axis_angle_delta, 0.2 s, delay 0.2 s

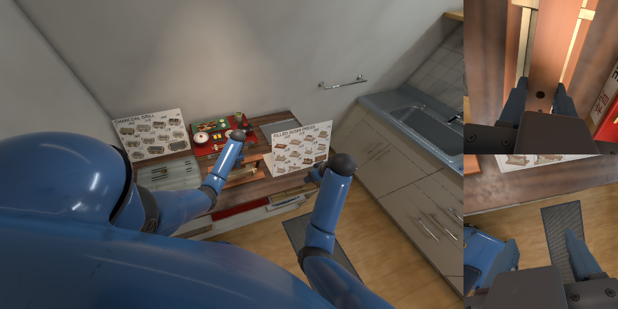R 550 -179 1108, 30 2 -95, 63 -76 18, 64. L 561 205 975, -1 0 -100, 76 65 -1, 36. Base. Head 24 54. Camera 97 30 1742, 54 24 -81, 41 -91 0

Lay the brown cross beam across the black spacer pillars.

right position: 0.0 0.0 0.0; rotation: 0.15 -0.99 0.00 0.1
left position: 0.1 0.0 -1.0; rotation: 0.57 -0.81 0.16 0.1; gripper: 2.6
base: 0.0 0.0 0.0
